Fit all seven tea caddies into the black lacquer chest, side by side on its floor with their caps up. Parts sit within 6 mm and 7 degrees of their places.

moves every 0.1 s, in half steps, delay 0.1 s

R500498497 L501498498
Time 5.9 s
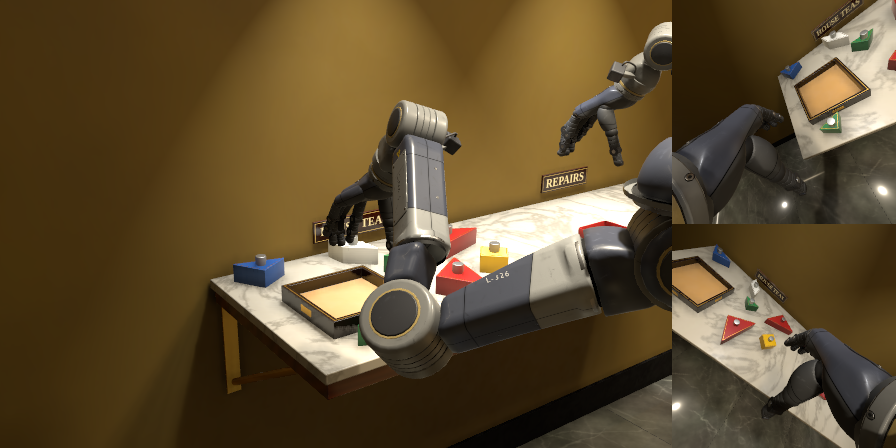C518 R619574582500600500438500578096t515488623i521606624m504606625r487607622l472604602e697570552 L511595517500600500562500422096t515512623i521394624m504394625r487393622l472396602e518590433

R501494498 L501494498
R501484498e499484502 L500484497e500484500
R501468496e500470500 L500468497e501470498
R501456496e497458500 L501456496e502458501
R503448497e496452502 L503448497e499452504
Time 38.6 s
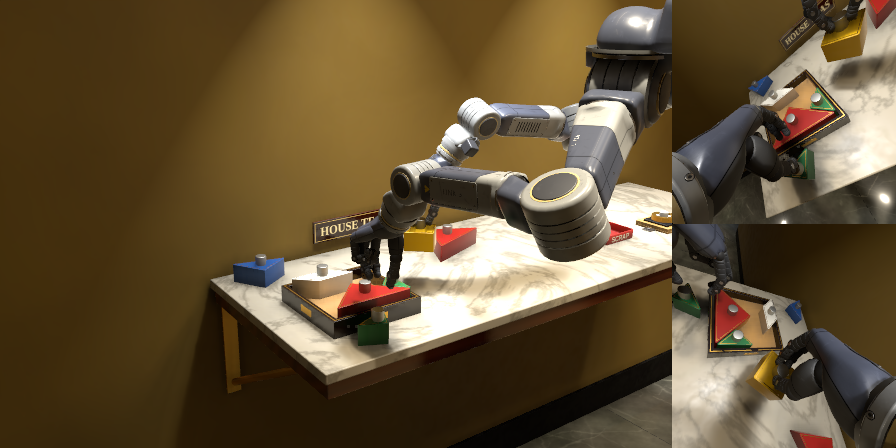C518 R538612601501600499400501507015t516531624i524561625m506562626r490542556l478542551e632571640 L517623549500600501557501418037t515479624i523428626m506427625r490459565l478461559e571565460

R410502450500502503500e427464420 L497524476499484502500
R422506455e440466417 L501518490
R444520470 L503508497500498500500
R465534485
R484534497 L503498503
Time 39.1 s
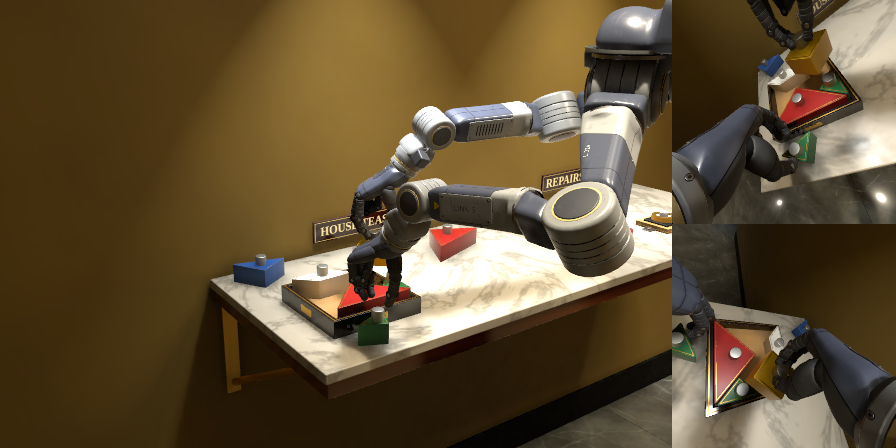C518 R515614587500600499400501508015t516531624i524561625m506562626r490542556l478542551e614562618 L516629543500600500567500426037t515479624i523428626m506427625r490460566l479461559e576569459

R497524503
R503512505
hold
R504498501
hold
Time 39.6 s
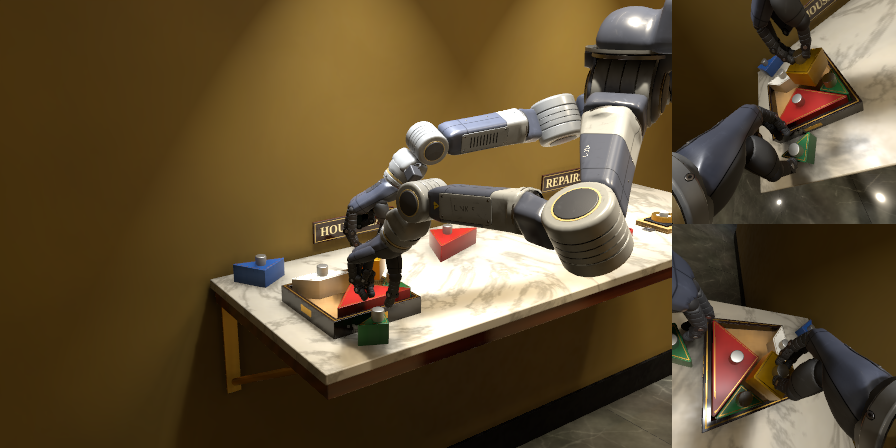C518 R513620586500600499400500508015t516531624i524561625m506562626r490542556l478542551e613563614 L516629543500600500568500426037t515479624i523428626m506427625r490460566l479461559e576569459

Rt501519494i499490497r500501499 L503500500t500496500i500505500m500504500
R504502501499498502500 L503508500i500506500m500505500
R503506503497496503500 L503516500t500496500i500506500m500505500
R503512503 L503522500t500496500i500506500m500505500
R504518501 L503524500i500506500m500505500
R505522497 L504520501t500496500i500506500m500505500
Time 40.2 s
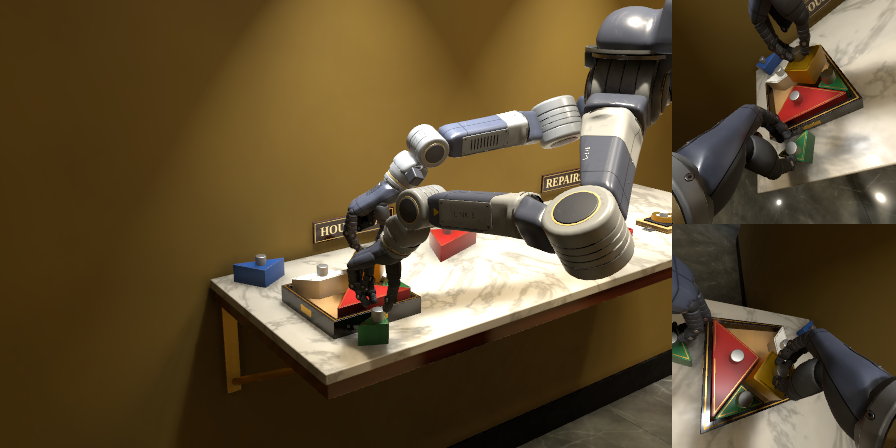C518 R513622586498600498400499507015t515531624i525560625m506562626r490543556l478542551e614564614 L516632543500600500568500426025t515474624i523435626m506433625r490460566l479461559e577570459

R502524494 L503514500t500496500i500506499m500505500
R504528495 L503506500t500496500i500502499m500505500
R506534500 L503502500t500497499i500503499m500501499
R506528500 Lt501489497i499506498m500504498r500500498l500500498
R507518498 Lt502482494i498510497m500507496r500500497
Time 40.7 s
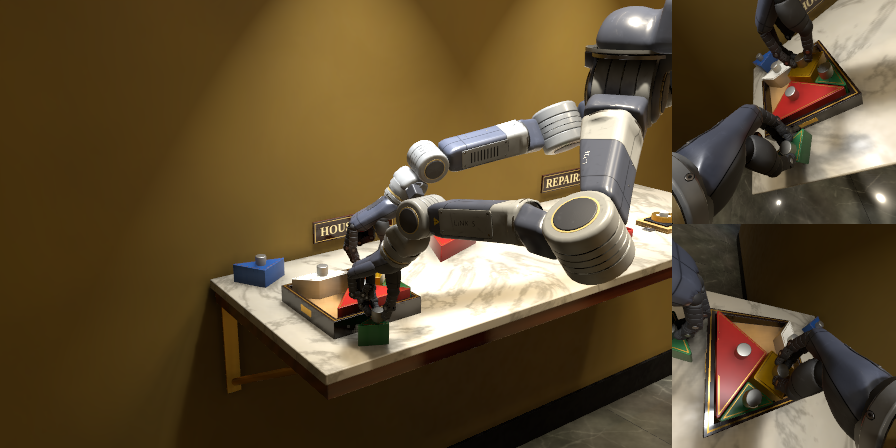C518 R513630586499600498400499507015t515531624i525560625m506562626r490543556l478542551e614567611 L516636543500600500568500426018t515472625i524439625m506438626r490460566l479461559e577572460

R506506500 Lt502483495r500500497l501500497
Lt501487497i499507498m500505498r500500497
Lr500500497l501499498
Ll500500498
Rt501515496i498494498m500492497 Lt502485495i498508497m500506497r500500497l500500498
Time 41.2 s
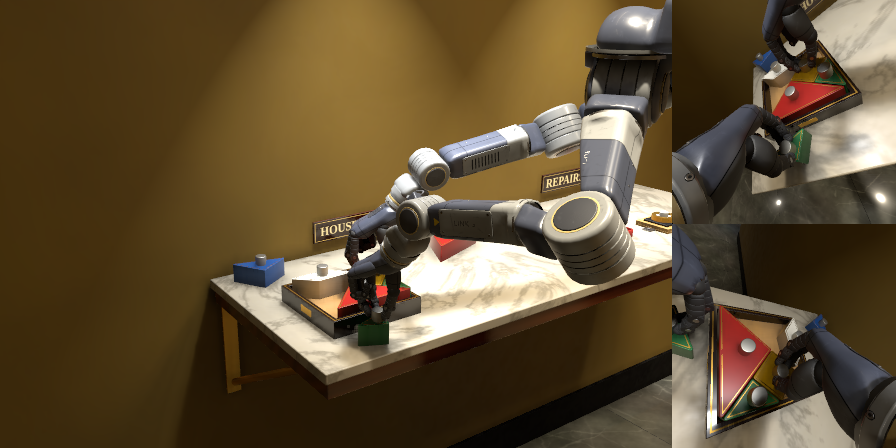C518 R513632585498600498400499507015t515531624i525560625m506562625r490543556l478542551e614568610 L516636543500600500568500426016t515471624i524440625m506438625r490460561l479460556e577572460

Rt500505499i499498499m500497499 Lt502483495i498509497m500507497l500500498
Rt500499500i500501500m500501500 L503496500t502485495r500499497l500499498
Rt500498500i500502500m500502500 L503484500t501488496i499507498m499505498l500499498
R504496501t500497500i500503500m500503500 L503468500l500499498
R504484501t500496500i500504500m500504500 L503446500r500499499
R506470502t500492500i500510500m500509500r500500503l500499501 L502426504500502500500l500499499
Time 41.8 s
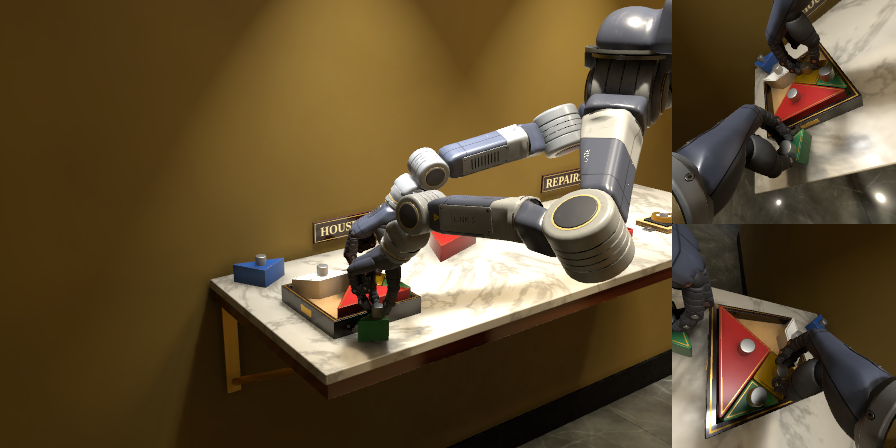C518 R513632586498600498400499507020t515528625i524563625m506564626r490543556l478542551e614567611 L516633543500600500568500426016t515470624i524440625m506438625r490459557l478459552e577571460

R515454516500494500500t500494500r500499504l501498505 L494414522500506500500t502486497i498508498m500506498r500499499
R528446532500486500500r500498507l500499504e518494561 L486416546500512500500t502485496i498509497m500507498r500499499
R543458560500478500500m501501500r500499504l500499503 L475440574500520500500t502483495i498510496m500508497
R556476581500472500500r500501503l500500502 L466470593499524502500t502482494i498511496r499499499e409474561
R564490591498468499500r500500502 L463490603499526502500
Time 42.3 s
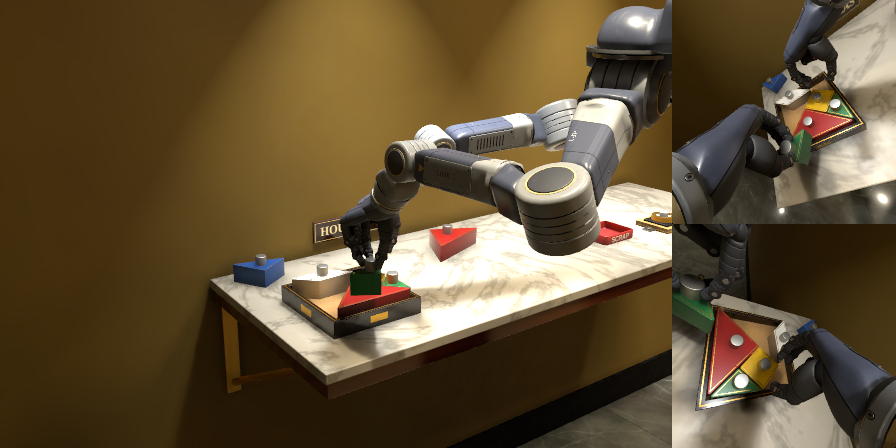C518 R519621593498600499400498497036t515521625i524573625m506573626r490541562l478540555e619567624 L512613553500600500560500420015t515470624i524441626m506439625r490458556l478458551e564562463

R567498591500466497500i499500500r500500502l501500502 L463498603500526500500
R567500588501466498500r500500502 L468502591502524501500
R567500588501466498500r500500502l500500502e556510549 L472508577502520501500e455500575
R567500588500466500500l500500502e551504542 L481522555502512501500e471506557
R565500589500466500500r500499501e545502534 L488534535e487514539
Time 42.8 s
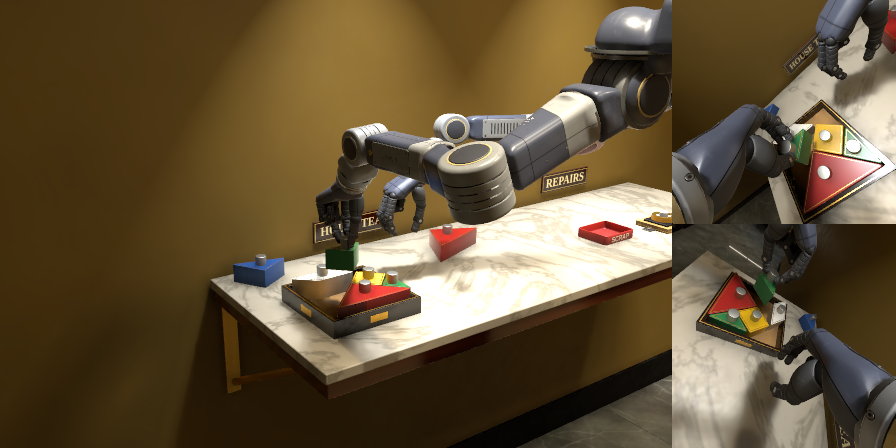C518 R536621618500600499406499466037t515521625i523573625m507573626r490541565l478540558e636573642 L502613579500600499540499409015t515470624i525441625m506439625r489457556l478458551e545559484

R565500589501466498500 L495532514
R565502589501466498500 L500522503t502485496i497509497m500507497
R564502591500466500500 L501510498t502487496i498508497m500506497
R564502588500466500500 L504502498t502488496
R559506581503468500500 Lm500505497
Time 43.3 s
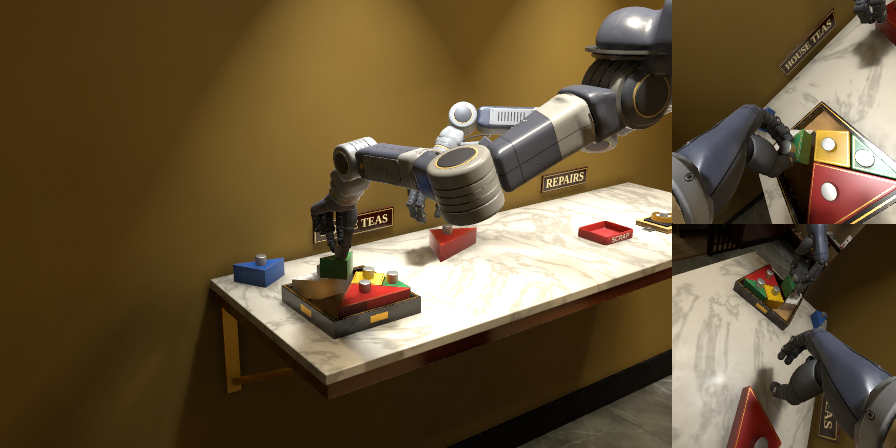C518 R553621643500600499421499438037t515521625i523573625m507573626r490541566l478540559e647573650 L499620584500600500539500408016t515470624i524440626m506439625r489457556l478458551e544562490

R553512573503472500500e500476516 Lm500505498
R542520555501480498500
R531526541501486498500
R518524522500490500500
R509518508
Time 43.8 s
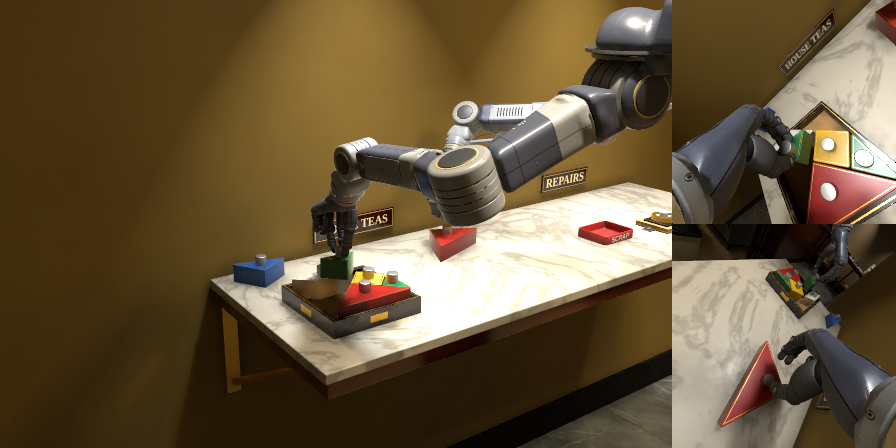C518 R565626661500600500437500422037t515521625i523573625m507573626r490541566l478540559e648570653 L500620584500600500539500408016t515471624i524441625m506439625r489457556l478458551e544563490

R504510501
hold
hold
R504508498t500505500i500496500m500495500 L502502501503502500500
R504518498502500501500t500506500i500495500m500494500 L500506500
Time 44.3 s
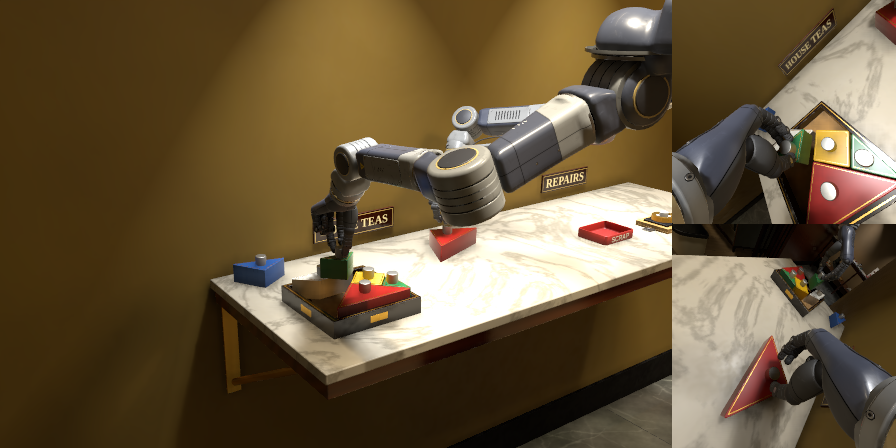C518 R566629662500600500439500421037t515521625i523573625m507573626r490541566l478540559e647570652 L500620584500600500539500408016t515471624i524441625m506439625r489457556l478458551e544563490

R501524498i500495500m500494500 L501512498
R501524498t500505500i500495500m500494500 L503518500
R504520498t500505500i500495500m500494500 L508522507
R504514498t500505500i500495500m500494500 L509524511
Rt500502500i500495500m500499499 L509530508
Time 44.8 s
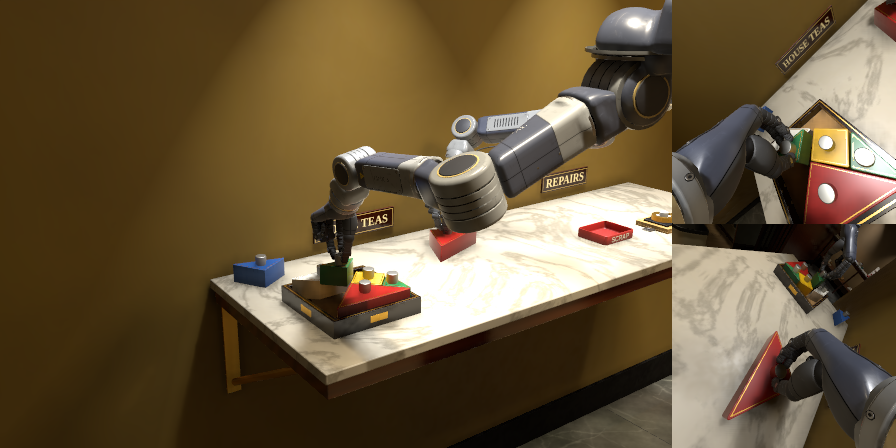C518 R566635662500600500439500421021t515529625i523565626m507564626r490541566l478540559e646571651 L500624584500600501538501407016t515471624i524441625m506439625r489457556l478458551e545566490

Ri500499500m500498499 L506536502
Rt500509498i500497499m499495498r500500499l501500499 L503528500e502510510
R503500500t501516495i499494498m499491497r500500497l501500497 L503516500e499504510
Ri499493498 L502506501e499502507
Rt501515495r500500497 Le498502506
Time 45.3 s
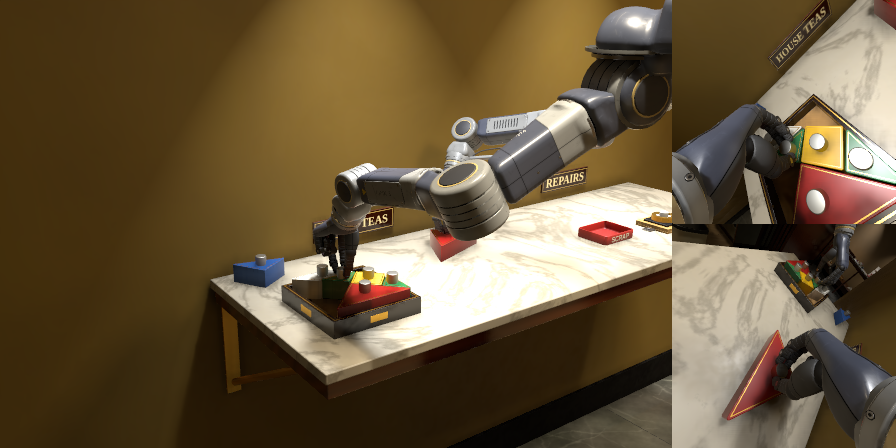C518 R566636662500600500439500421017t515530625i524562626m506561625r490541565l479540558e646571650 L500632585500600501538501407016t515471624i524441625m506439625r489457556l478458551e546569492

Ri499493498r500500497l501500498 L503498500
Rl501500498
R504496498r500500497l500500498 Lt501490498i498506499m500503499
R504486498l500500498 Lt500497499i499502499m500501499
R504470498r500501497l500500498 Lt500501500i500499500m500499500
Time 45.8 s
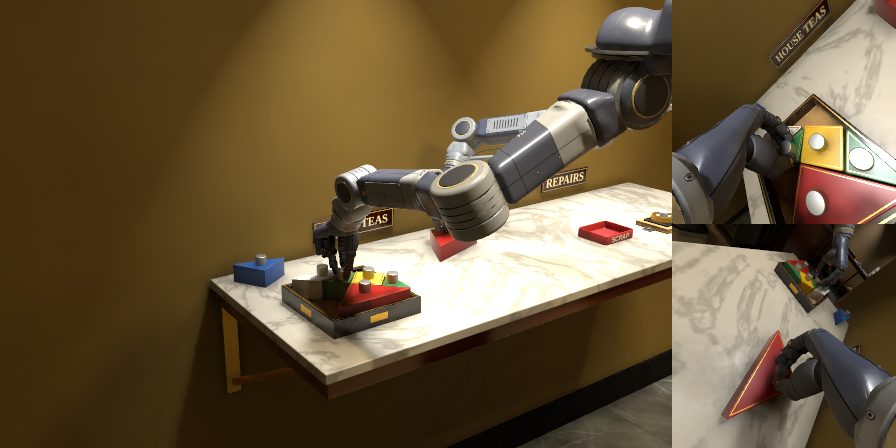C518 R566635662500600500439500421016t515531624i524562626m506561625r490540561l479540555e646572650 L500633585500600501538501407016t515471624i524441625m506439625r489457556l478458551e546569493

R503446500 Lt500502500i501498500m500498500
R501428498i499492497r500501498l500501498 L503496500t500503500i500497500m500497500
R503420497t501516495i499491497m500491497e507472519 L503482500t500504500i500496500m500496500
R507420492t501518494i498490497m500490496r499501498e508470521 L503466500t500508500i500489500m500491500r500501504l501502502
R515436483t502521494i498490497l500501499 L501442498t500505500i500490500r500501503l501503503
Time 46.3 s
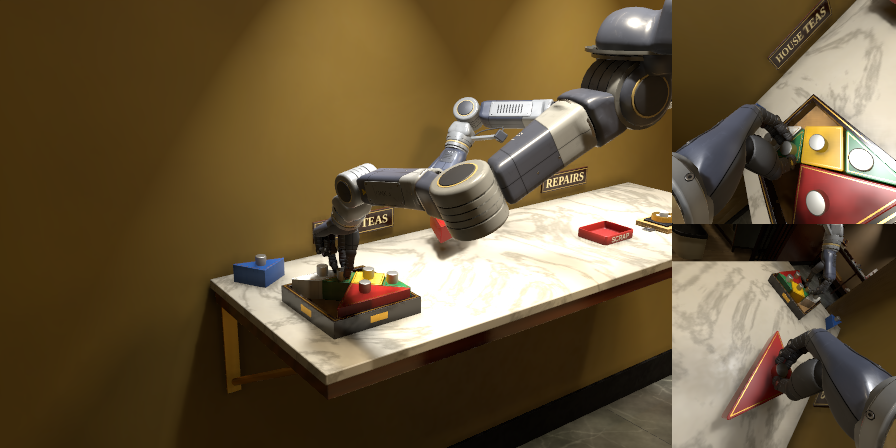C518 R566621662500600500439500421016t515531624i524562625m506561626r490541557l479540552e649568654 L500631586500600501538501408023t515475624i524437625m506435625r489457556l478458551e545568492

R520456475t502521493r500501499 L504424498r500502507l501502506
R518476476r500501499 L504424498r500501504e484462494
R514490481 L503436500e486466498
L502456501r500500502l500500502e492478501
R503498497 L503476500e495488503
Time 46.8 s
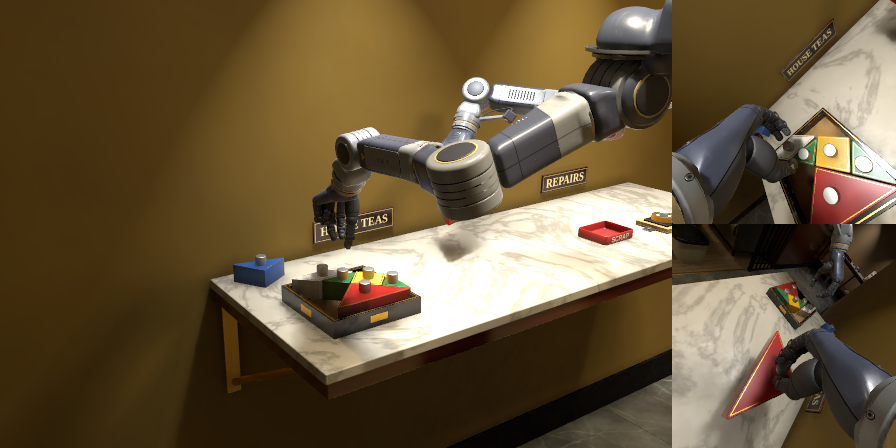C518 R569611657500600500439500421015t515531624i524562625m506561626r490543556l478541551e655568657 L500614585500600501538501408037t515480624i524427625m506428625r490459562l479461557e543560490

L503490500r500500502l500500502
L501496498r500500502
hold
hold
hold
B502505500
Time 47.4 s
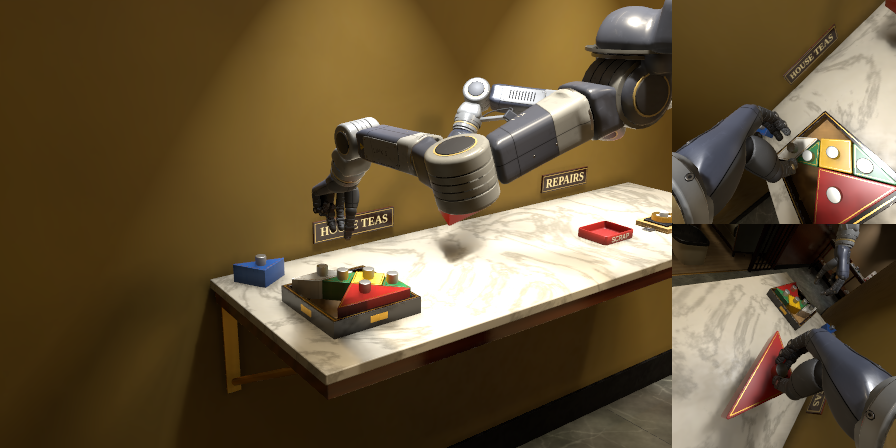C518 R569611657500600500439500421015t515531624i524562626m506561626r490543556l478541551e655568657 L500611585500600501538501408037t515480624i524427625m506428625r490459566l478461559e542558489

B505512500
B508521500
L494502495501500498500 B511530501
B513539502
R495498493501500498500 B516545502
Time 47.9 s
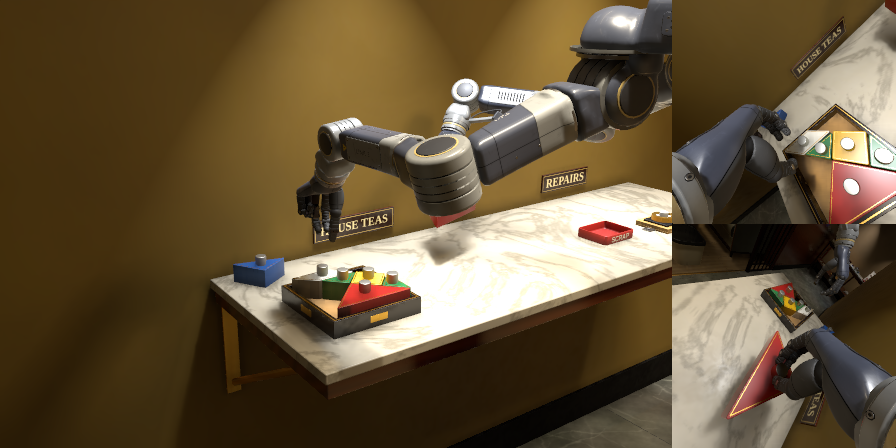C518 R559611652499600500439500421015t515531624i524562626m506561626r490543556l478541551e646568652 L491610581500600501538501408037t515480624i524427625m506428625r490459566l478461559e534559486

L500500494 B518550501
B520555501
B521558501
B522560502
B522561502
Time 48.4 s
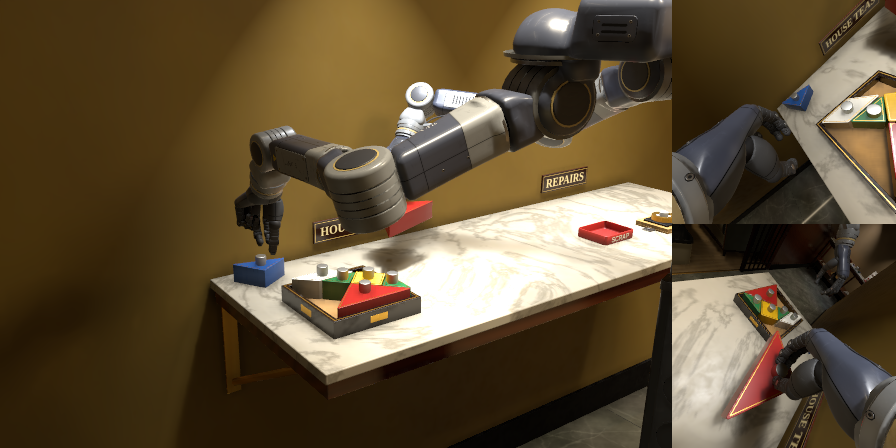C518 R530611637500600500439500421015t515531624i524562626m506561626r490543556l478541551e619568639 L462611565500600501539501408037t515480624i524427625m506428625r490459566l478461559e507559471

B522562502
B521560502
B520557501
Rt501520493i498489496 B519552501
B518547501
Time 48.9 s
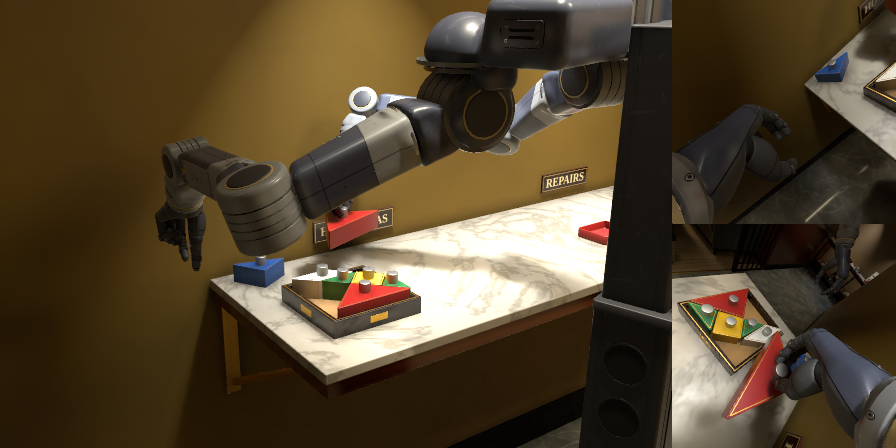C518 R498611619500600501440501420015t515531624i524562625m506561626r490543556l478541551e587568622 L430611547501600502539501408037t515480624i524427625m506428625r490459566l478461559e476559453

B515541501
B512534501
B509526501
B506517501
B503509500
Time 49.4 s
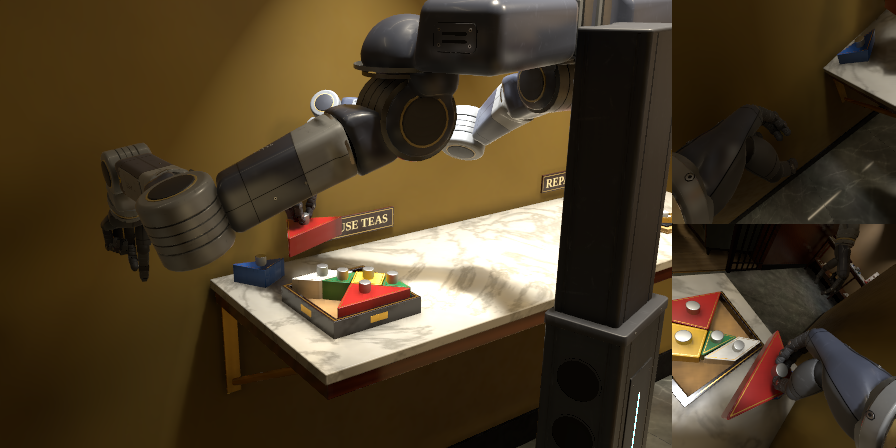C518 R479611610500600501440501420015t515531624i524562625m506561626r490543556l478541551e566568612 L411611537501600502540501408037t515480624i524427625m506428625r490459566l478461559e456558443

hold
hold
hold
hold
hold
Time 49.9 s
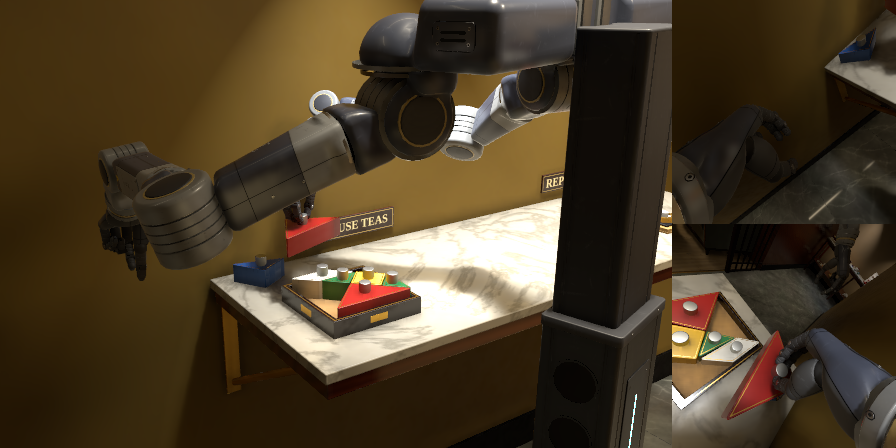C518 R479611610500600500440500420015t515531624i524562625m506561626r490543556l478541551e564568611 L411611537500600501539501408037t515480624i524427625m506428625r490459566l478461559e454559442

hold
hold
hold
R504498498500502500500
R505498494500510500500
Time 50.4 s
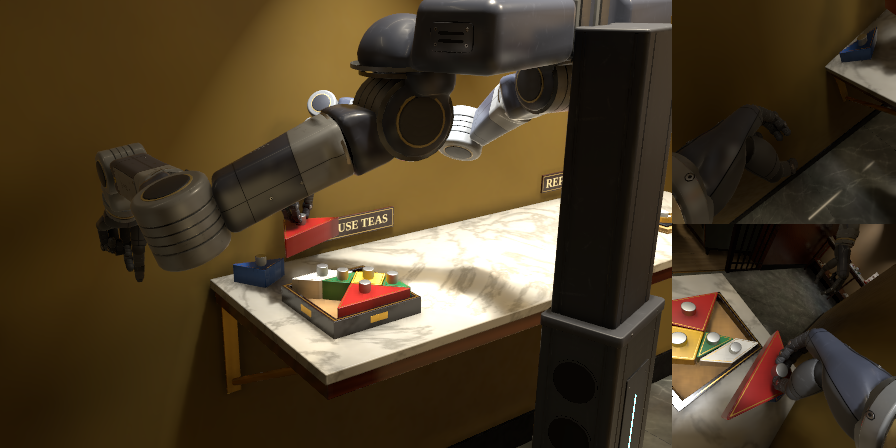C518 R478611609500600500440500420015t515531624i524562625m506561626r490543556l478541551e564568611 L411611537500600501540501408037t515480624i524427625m506428625r490459566l478461559e454559441

R508498488500518500500
R511500478500532500500
R514500469500546500500
R517500462499558502500
R520498456499566502500
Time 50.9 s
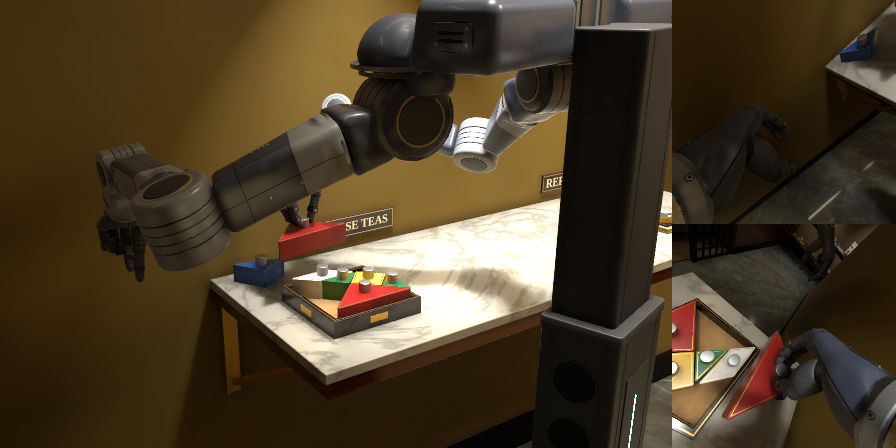C518 R480611604500600501419501441015t515531624i524562625m506561626r490543556l478541551e572574610 L411611537500600501540501408037t515480624i524427625m506428625r490459566l478461559e454559441

R520498453499570502500e548538479
R518498452499572502500
R517498451500572500500
R518500452500572500500
R517500454499572502500
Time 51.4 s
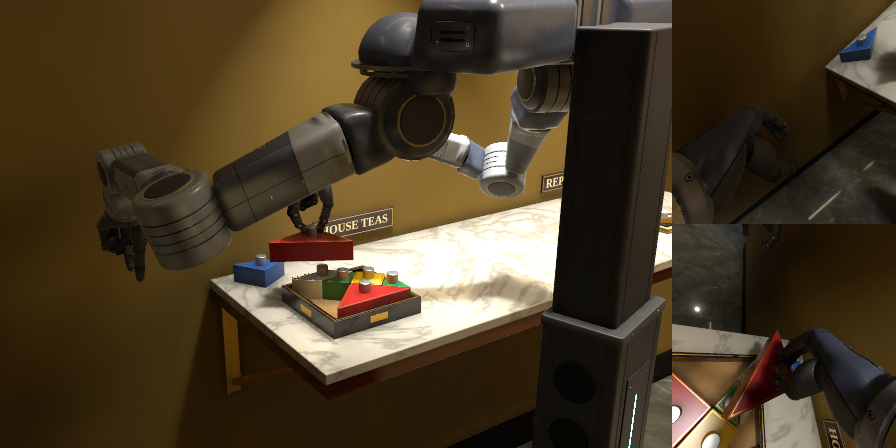C518 R485611591500600500400500504015t515531624i524562625m506561626r490543556l478541551e584586602 L411611537500600501540501408037t515480624i524427625m506428625r490459566l478461559e454558442

R517498454499572502500
R518498455500572500500e460522467
R519500458500570500500e450514469
R516504461501566498500e446510471
R516508464501558498500e449506471
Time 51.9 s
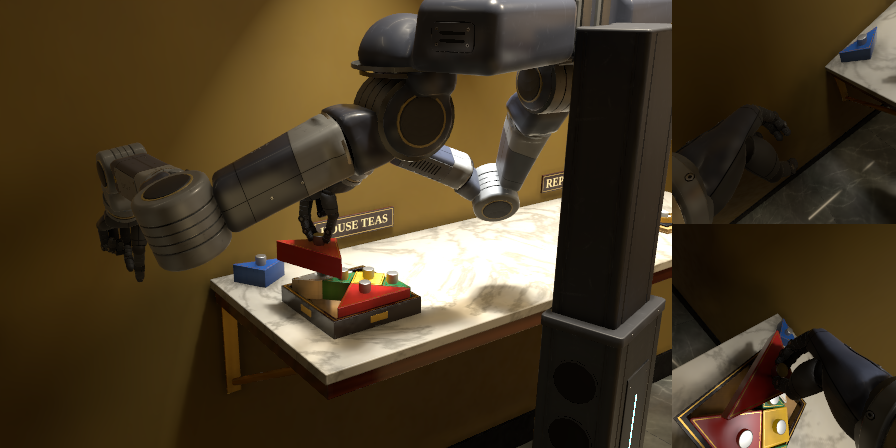C518 R489612579498600500424499566015t515531624i524562625m506561626r490543556l478541551e577595592 L411611537500600501540501408037t515480624i524427625m506428625r490459566l478461559e454559442

R513520467500538500500e473510473
R512532471500518500500e496514478
R510532482e508512485
R507522495e508506494
R504512501
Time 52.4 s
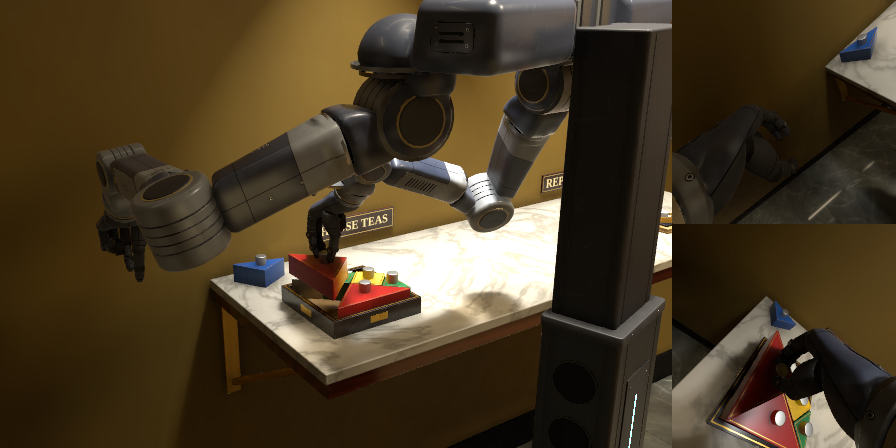C518 R492619571499600501443499582015t515531624i524562625m506561626r490543556l478541551e572598585 L411611537500600501540501408037t515480624i524427625m506428625r490459566l478461559e454559442

hold
hold
hold
R501500498503500500500
R501506498
R503512500
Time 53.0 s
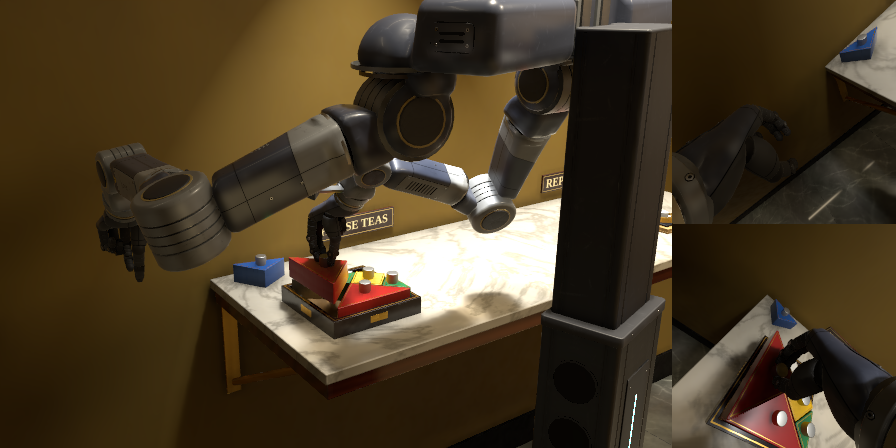C518 R492620571499600502442498582015t515531624i524562625m506561626r490543556l478541551e572598584 L411611537500600501540501408037t515480624i524427625m506428625r490459566l478461559e454559442

R504518501
R510522504
R513522506
R509522505
R504522501
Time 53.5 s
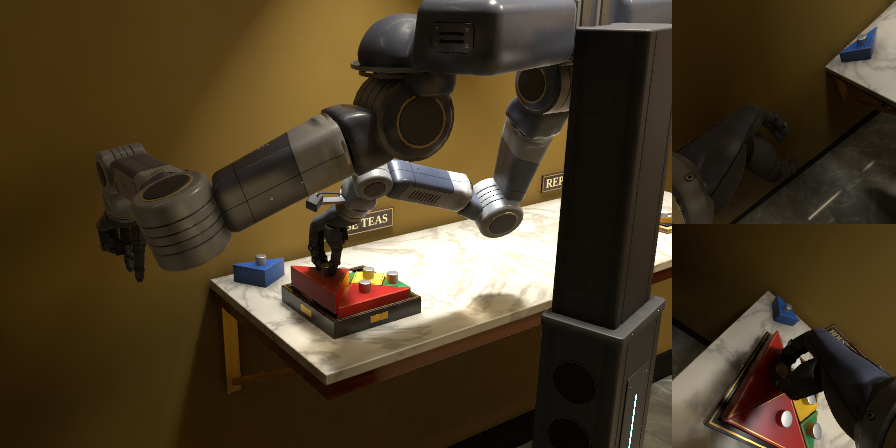C518 R493625572499600502442498582015t515531624i524562625m506561626r490543556l478541551e576600582 L411611537500600501540501408037t515480624i524427625m506428625r490459566l478461559e454559442

R503522500
R501520498
R503516500
R503512500
Re496496507
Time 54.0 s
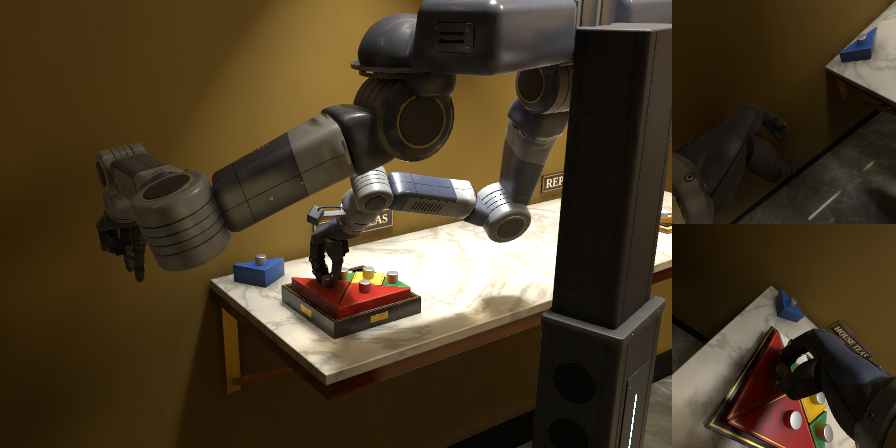C518 R493632572499600502442498582015t515531624i524562625m506561626r490543556l478541551e579602580 L411611537500600501540501408037t515480624i524427625m506428625r490459566l478461559e454559442

hold
hold
hold
R503498500t501510497i499494498m500495498
Rt499500500i500499500m500499500
Rt500499500i500502500m500502500
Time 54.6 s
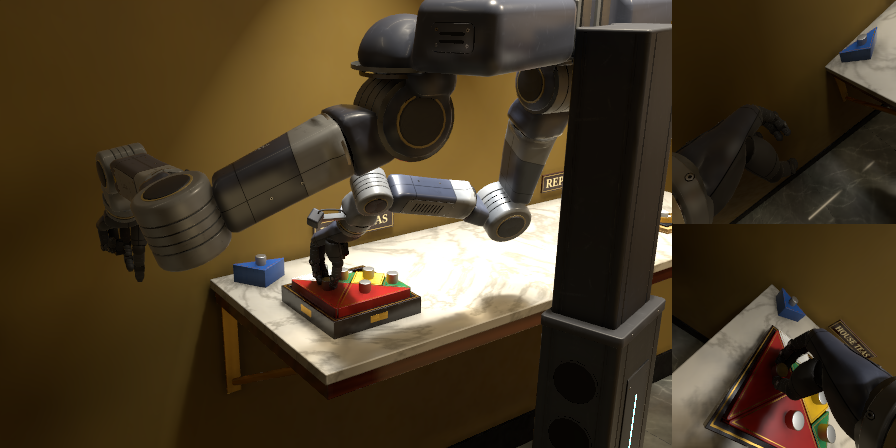C518 R493632572499600502442498582016t515531624i524562625m506561626r490543556l478541551e579601581 L411611537500600501540501408037t515480624i524427625m506428625r490459566l478461559e454559442

R503494500t500498500i500503500m500503500
R503484500t500497500i500504500m500504500
R500472503500502500500t500493500i500507500m500509500r500499502l500499501
R490456515500508500500t500493500i500508500m500509500r500498506l501497503
R475448531500516500500m500506499r500499504l501498505
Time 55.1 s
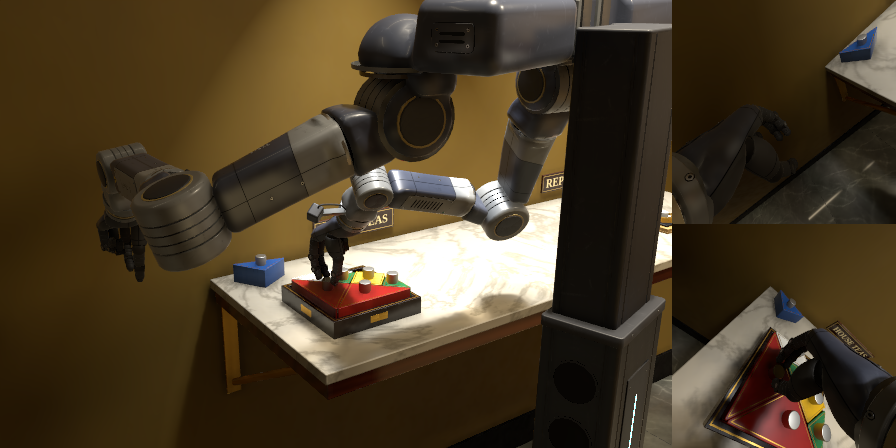C518 R493629572499600502443498582026t515526625i524567626m506567626r490542556l478541551e577601582 L411611537500600501540501408037t515480624i524427625m506428625r490459566l478461559e454559442

R455460554500528500500r500499503
R439478572498536499500r500499505l500500502e424456523
R433490579497540500500l500500502e422452519
R431496581499542502500r500500504e425452509
R431500581499542502500l500500502e423450499
